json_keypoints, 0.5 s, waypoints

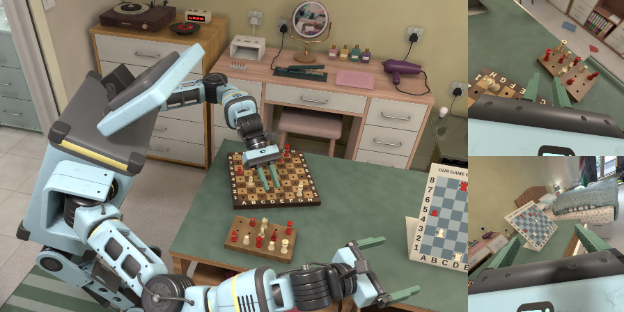R 787 -453 1168, 93 35 -8, 34 -93 -15, 110. L 564 -57 1037, 33 -74 -59, -91 -41 0, 26. Base. Camera 431 -981 1848, 1 80 -60, 100 0 2
{"right": {"points": [674.7, -495.5, 1178.2, 764.8, -393.0, 1178.0, 808.5, -513.9, 1158.8]}, "left": {"points": [525.1, 31.1, 1108.3, 543.1, -66.8, 1037.4, 585.6, -48.0, 1037.3]}, "base": [0.0, 0.0, 0.000]}

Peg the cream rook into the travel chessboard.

{"right": {"points": [674.7, -495.5, 1178.2, 764.7, -393.0, 1178.0, 808.5, -513.9, 1158.8]}, "left": {"points": [535.4, -50.4, 1086.0, 521.5, -147.3, 1012.8, 567.8, -143.3, 1013.4]}}
